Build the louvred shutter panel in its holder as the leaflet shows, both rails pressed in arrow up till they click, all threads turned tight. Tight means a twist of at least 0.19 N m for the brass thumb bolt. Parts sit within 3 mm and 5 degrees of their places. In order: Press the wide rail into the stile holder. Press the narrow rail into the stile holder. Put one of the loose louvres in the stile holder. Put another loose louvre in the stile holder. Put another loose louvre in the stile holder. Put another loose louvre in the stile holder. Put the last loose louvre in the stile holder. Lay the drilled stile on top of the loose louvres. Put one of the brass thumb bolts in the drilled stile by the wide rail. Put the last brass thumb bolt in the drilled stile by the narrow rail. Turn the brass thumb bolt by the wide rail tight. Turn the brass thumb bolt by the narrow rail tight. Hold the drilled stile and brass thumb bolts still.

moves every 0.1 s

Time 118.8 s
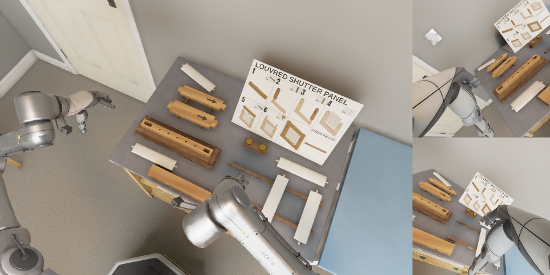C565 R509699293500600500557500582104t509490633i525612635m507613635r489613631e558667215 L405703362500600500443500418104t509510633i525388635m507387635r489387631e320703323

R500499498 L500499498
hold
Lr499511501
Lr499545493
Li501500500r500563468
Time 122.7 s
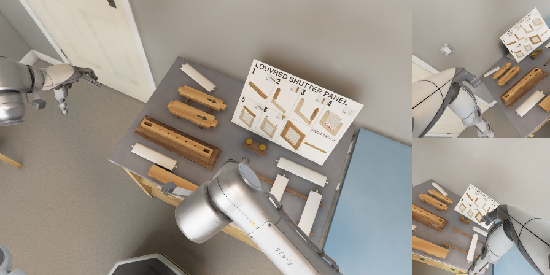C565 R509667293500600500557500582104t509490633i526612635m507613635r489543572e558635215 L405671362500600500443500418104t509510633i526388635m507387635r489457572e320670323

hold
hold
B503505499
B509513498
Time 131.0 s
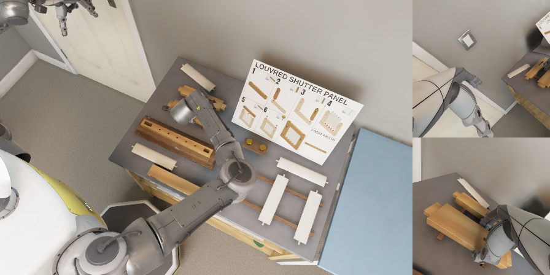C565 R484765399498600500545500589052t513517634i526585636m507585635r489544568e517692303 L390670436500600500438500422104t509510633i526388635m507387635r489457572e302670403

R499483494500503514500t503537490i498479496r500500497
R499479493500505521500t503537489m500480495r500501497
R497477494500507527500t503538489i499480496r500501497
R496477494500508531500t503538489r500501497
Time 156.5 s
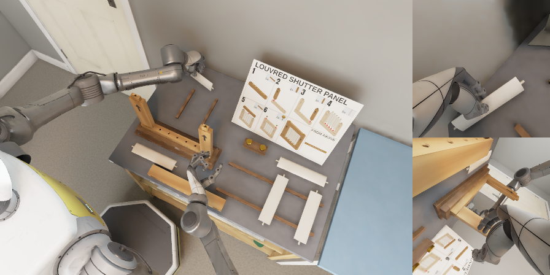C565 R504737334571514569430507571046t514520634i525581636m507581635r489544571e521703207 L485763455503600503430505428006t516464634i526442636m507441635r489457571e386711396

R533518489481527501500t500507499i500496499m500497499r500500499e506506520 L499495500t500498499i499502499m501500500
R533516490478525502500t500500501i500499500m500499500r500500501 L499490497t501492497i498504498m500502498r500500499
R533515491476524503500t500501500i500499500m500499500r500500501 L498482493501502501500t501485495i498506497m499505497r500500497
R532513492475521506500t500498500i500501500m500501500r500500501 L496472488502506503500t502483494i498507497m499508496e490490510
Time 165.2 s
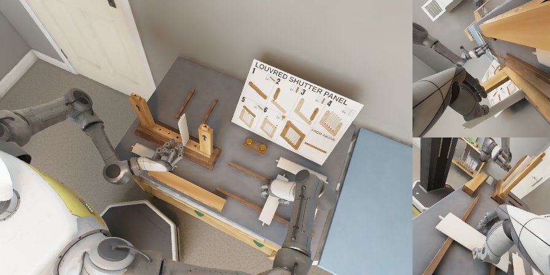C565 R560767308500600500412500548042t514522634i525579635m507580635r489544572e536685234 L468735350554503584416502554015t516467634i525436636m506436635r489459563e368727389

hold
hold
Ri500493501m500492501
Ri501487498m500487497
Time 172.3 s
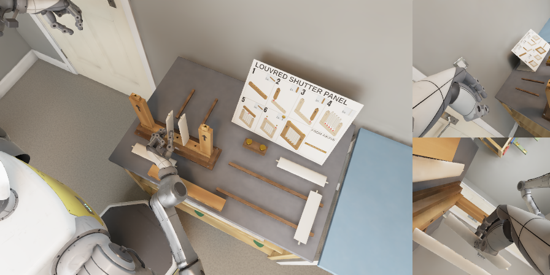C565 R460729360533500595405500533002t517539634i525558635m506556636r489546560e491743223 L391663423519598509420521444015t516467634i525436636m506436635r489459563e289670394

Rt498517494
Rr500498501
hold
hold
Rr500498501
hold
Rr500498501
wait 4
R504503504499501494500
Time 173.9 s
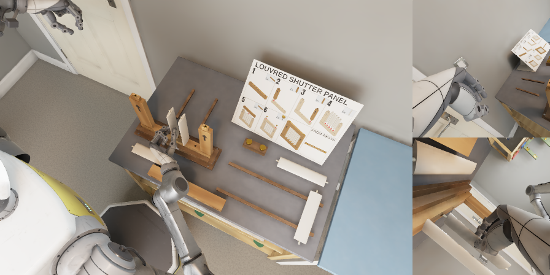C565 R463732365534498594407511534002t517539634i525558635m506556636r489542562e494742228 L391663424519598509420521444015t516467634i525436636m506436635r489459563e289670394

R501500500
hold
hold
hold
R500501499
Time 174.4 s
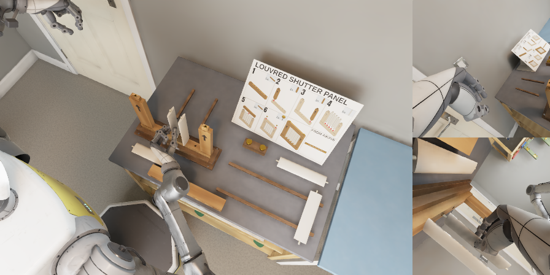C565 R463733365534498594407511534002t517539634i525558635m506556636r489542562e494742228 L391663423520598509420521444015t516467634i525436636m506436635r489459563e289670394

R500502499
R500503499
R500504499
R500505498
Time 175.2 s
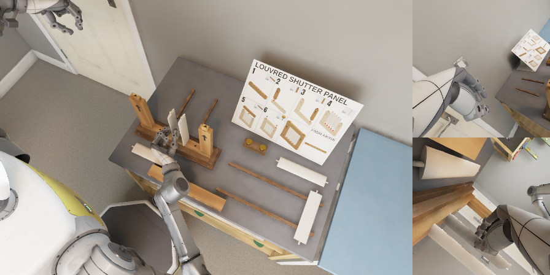C565 R463736365534498594407511534002t517539634i525558635m506556636r489542562e492744227 L391663423520598509420521444015t516467634i525436636m506436635r489459563e289670394

R501500498
hold
R500500499
Rt499495500i500504500m500504500r500499501
Rt499494499i499504500
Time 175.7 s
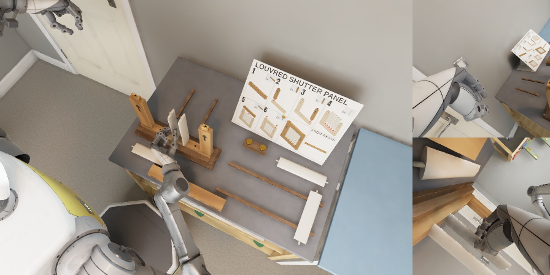C565 R463736365534498594407511534003t517538634i525558635m506556636r489542562e492744227 L391663423520598509420521444015t516467634i525436636m506436635r489459563e289670394

hold
Rt499495499i500504500m500504500
Rt500498500
Rt500500501
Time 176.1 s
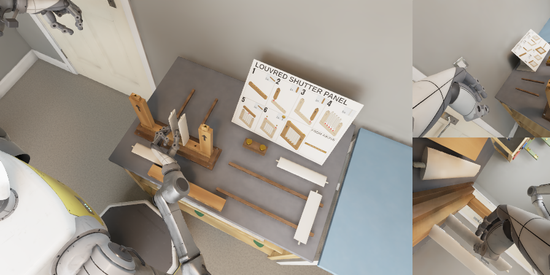C565 R463736365534498594407511534014t516532633i525563635m506561635r489541563e492744227 L391663423520598509420521444015t516467634i525436636m506436635r489459563e289670394

hold
hold
Rt500501500
hold
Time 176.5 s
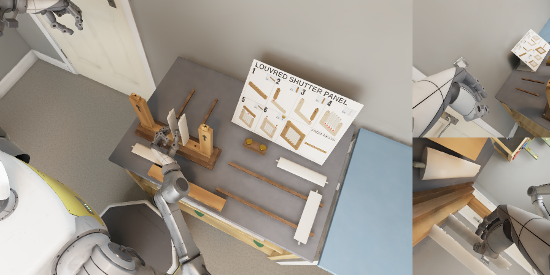C565 R463736365534498594407511534015t516532634i525564635m506562635r489541563e492744227 L391663423520598509420521444015t516467634i525436636m506436635r489459563e289670394

hold
R497499492t500501500i501503500m501505500r500501506
R494500484t500497500i501507500m501509500
R491500477t499494500i501510500m500511500
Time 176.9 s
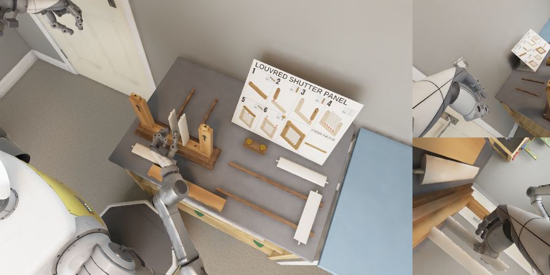C565 R461737362534498594407511534018t516533634i526567635m507567635r489542568e490744224 L391663424520598509420521444015t516467634i525436636m506436635r489459563e289670394

R490499474t498491500i500511500m500511500r500502504
R498501478498500503500t499491500i500509500m500509500
R509504483495501505500r500501502
R519506484492502508500 L501499499
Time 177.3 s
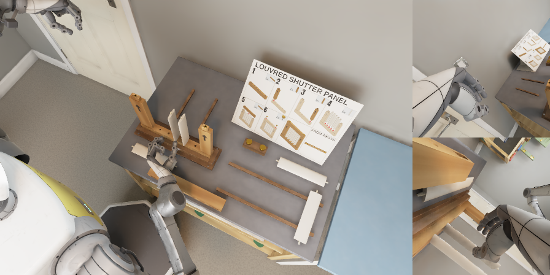C565 R461738353534503594406508534040t514523634i526579635m507579635r489543572e490741215 L391663423520598509420521444015t516467634i525436636m506436635r489459563e289670394

R525506481489503510500t500499500
R527505477487505510500
R527503476487506510500
R523502478489505508500
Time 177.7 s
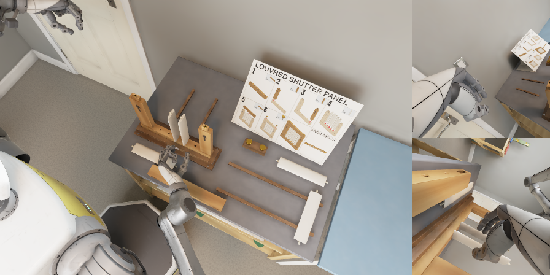C565 R471741345538522590408502538042t514522634i526580635m507580635r489543572e500731207 L391663423520598509420521444015t516467634i525436636m506436635r489459563e289670394

R518501481492504505500e511482485
R512501486495503503500
R507501491497502501500
R503501495
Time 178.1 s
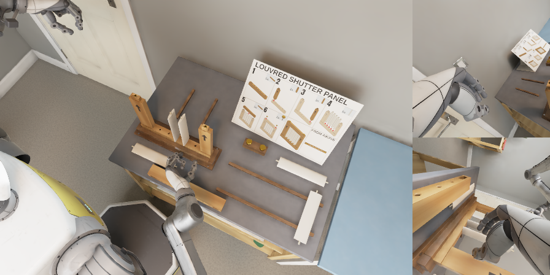C565 R478742337540535585410499543042t514522634i526580635m507580635r489543572e503724202 L391663423520598509420521444015t516467634i525436636m506436635r489459563e289670394

R501500498
R500499499500501500500
R500499499
hold
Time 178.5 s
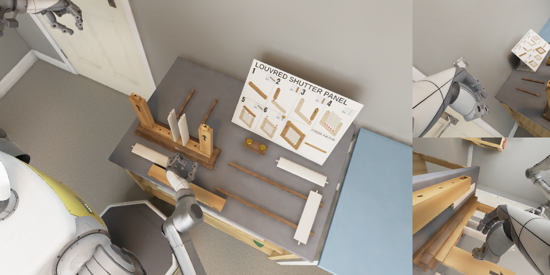C565 R479742337541536584410500544042t514522634i526580635m507580635r489543572e503725201 L391663423519598509420521444015t516467634i525436636m506436635r489459563e289670394

hold
B499495504
B498485510
B496475516
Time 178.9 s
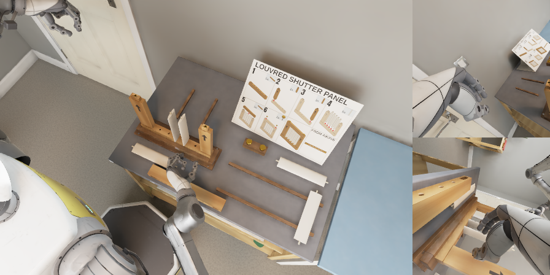C565 R479742337540536584410500543042t514522634i526580635m507580635r489543572e505725201 L390664422520598509421521442015t516467634i525436636m506436635r489459563e289670390

B495465522
B494456528
B493449534
B492443538
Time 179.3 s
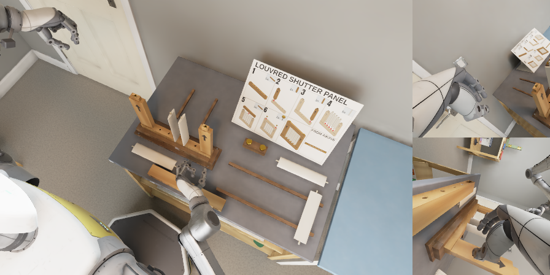C565 R486742330533536587406500535042t514522634i526580635m507580635r489543572e524724197 L391663408519598511426521436015t516467634i525436636m506436635r489459563e292670369

B491438541
B491435543
B492434543
B492434543
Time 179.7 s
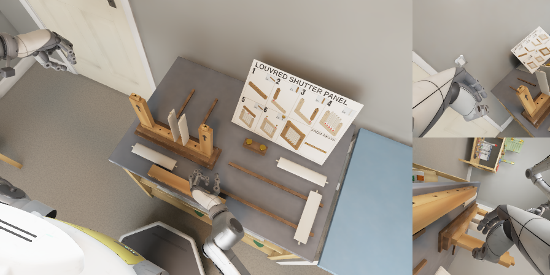C565 R499742322520536591402500521042t514522634i526580635m507580635r489543572e551725196 L394663385517598513436521426015t516467634i525436636m506436635r489459563e300670336

B491437542
B492440539
B493446535
B493453531
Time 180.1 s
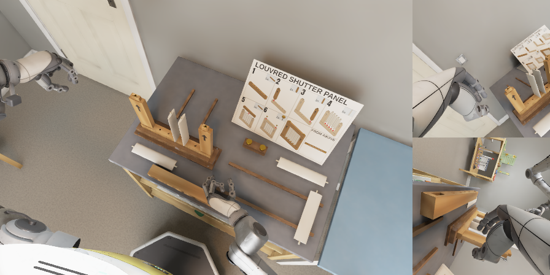C565 R510742317509536593400499510042t514522634i526580635m507580635r489543572e578725198 L399663367515598515445521419015t516467634i525436636m506436635r489459563e311670307

B494462526
B496471519
B497481513
B498491506
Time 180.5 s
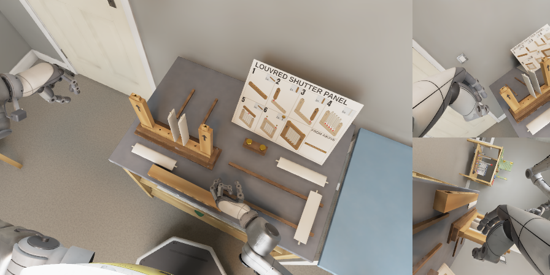C565 R515742315504536593400499504042t514522634i526580635m507580635r489543572e591725201 L401663359514598516449521416015t516467634i525436636m506436635r489459563e318670293

hold
hold
hold
hold
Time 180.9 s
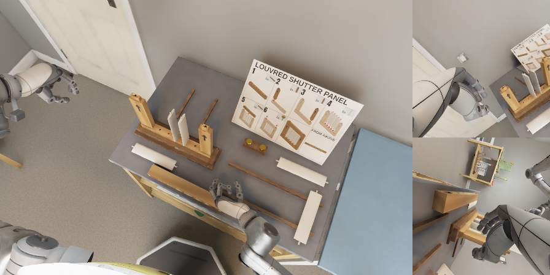C565 R515742315504536593400500505042t514522634i526580635m507580635r489543572e591725200 L400663360515598516449521416015t516467634i525436636m506436635r489459563e319670292

hold
R508502501497500499500
R514507504493499498500
R519514510487499497500
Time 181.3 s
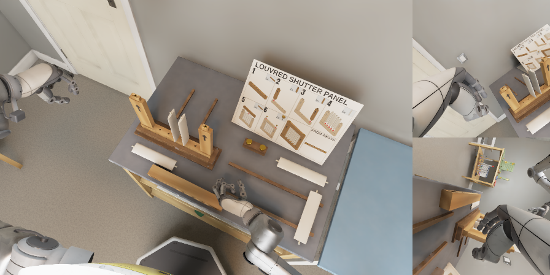C565 R518744316504540592400502504042t514522634i526580635m507580635r489543572e595720203 L400663359514598516449521416015t516467634i525436636m506436635r489459563e319670292

R523519514482499496500
R529521514476500495500
R535522511471501494500
R542517502470504495500
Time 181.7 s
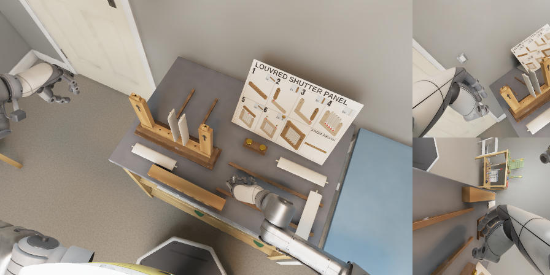C565 R533756322510571569401511502042t514522634i526580635m507580635r489543572e608698223 L401663360514598516449521416015t516467634i525436636m506436635r489459563e319670292

R547512493471507497500
R549507484473509499500
R550503479475510501500
R551501475478512504500e505456496
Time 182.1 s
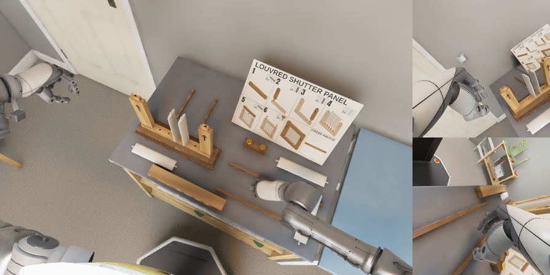C565 R555760313517592536402514512042t514522634i526580635m507580635r489543572e614672231 L401663360514598516449521416015t516467634i525436636m506436635r489459563e319670292

R552499472481513506500
R552498469484513507500
R551497469486514508500
R548498470488514508500
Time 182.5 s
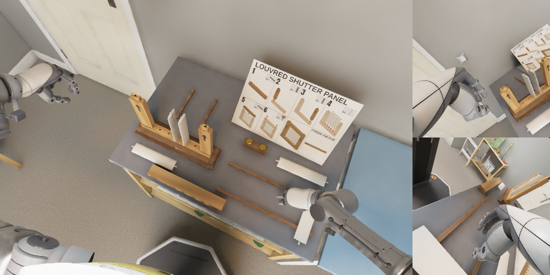C565 R577759299511599512405507530042t514522634i526580635m507580635r489543572e615657222 L401663360514598516449521416015t516467634i525436636m506436635r489459563e319670292

R543498472490513508500
R534499479492512508500
R524502486494509507500
R513503492496505504500
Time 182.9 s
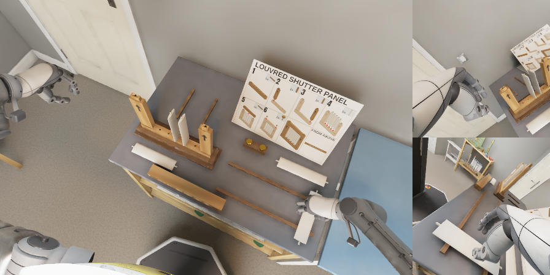C565 R590760291501600501410500544042t514522634i526580635m507580635r489543572e615654215 L401663360514598516449521416015t516467634i525436636m506436635r489459563e319670292

R505502497498503502500
hold
hold
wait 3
R499499500
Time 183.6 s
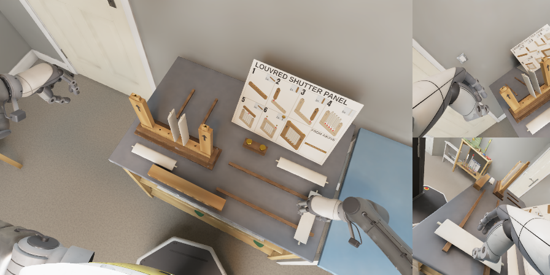C565 R591760291500600500411500546042t514522634i526580635m507580635r489543572e615655215 L401663360514598516449521416015t516467634i525436636m506436635r489459563e319670292

hold
R499499499
hold
hold
R499505500
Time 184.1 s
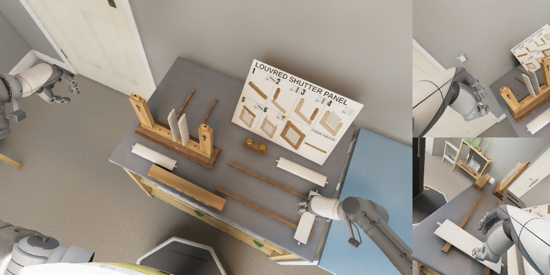C565 R590760291500600500411500546042t514522634i526580635m507580635r489543572e615655215 L401663360514598516449521416015t516467634i525436636m506436635r489459563e319670292

R498510500500500499500
R498511500
R499509499
R500508499
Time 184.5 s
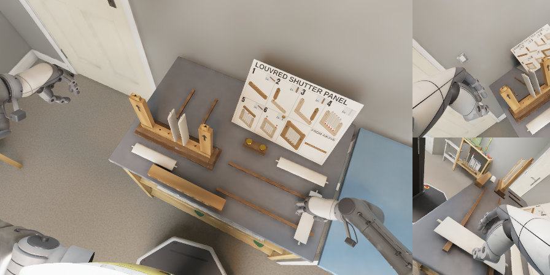C565 R590764291500600500411501545042t514522634i526580635m507580635r489543572e615658217 L401663360514598516449521416015t516467634i525436636m506436635r489459563e319670292

R501506499
R501504499
R501503498
R501502498
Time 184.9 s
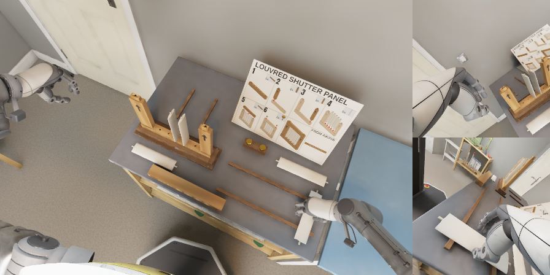C565 R590767291501600500411501545042t514522634i526580635m507580635r489543572e615659217 L401663360514598516449521416015t516467634i525436636m506436635r489459563e319670292

hold
hold
Ri499492500m500493500
Ri501493501m500492501
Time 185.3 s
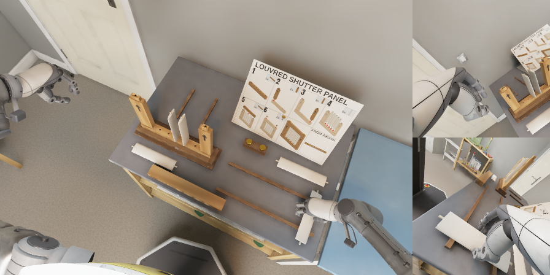C565 R591767291501600500411501546042t514522634i526580635m507579635r489543572e615659217 L401663360514598516449521416015t516467634i525436636m506436635r489459563e319670292

Ri500488498m499487496
Ri499486497m499486495
Ri498486496m499486494
Ri498488497m500487493
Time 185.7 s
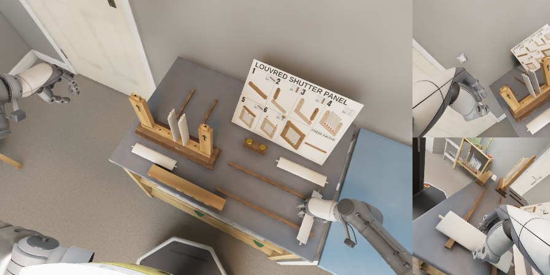C565 R591767291501600500411501546027t514521634i525564633m506564632r489543572e615659217 L401663360514598516449521416015t516467634i525436636m506436635r489459563e319670292

Ri498489496m500487492
Ri498489496m500488493
Rm499490495
Rm499494499
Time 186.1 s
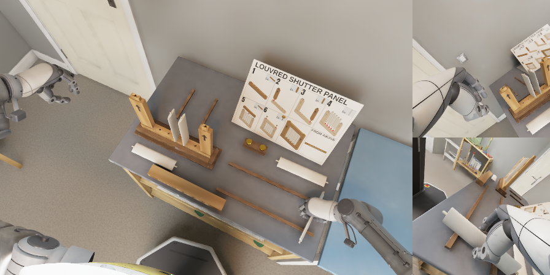C565 R591768291501600500411501546011t514521634i522548628m506547623r489543572e615659217 L401663360514598516449521416015t516467634i525436636m506436635r489459563e319670292

Rm500499502
Rm500502503
hold
R501494499
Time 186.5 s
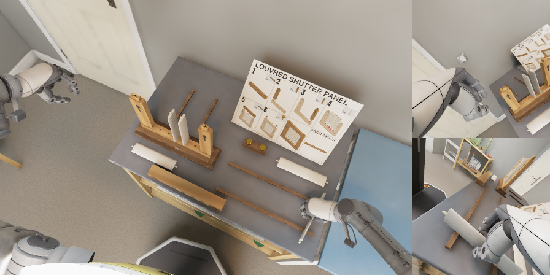C565 R591768291501600500411501546010t514521634i522547628m506547625r489543572e615659217 L401663360514598516449521416015t516467634i525436636m506436635r489459563e319670292

R502487498m500501500
R502483498
R501484498
R501489499
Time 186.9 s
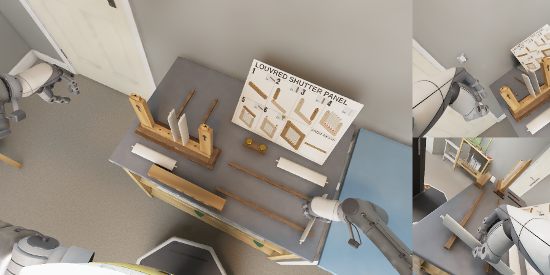C565 R592762290501600500411501546010t514521634i522547628m506548625r489543572e615655215 L401663360514598516449521416015t516467634i525436636m506436635r489459563e319670292

hold
hold
hold
Rt501509500i503516507m501514510
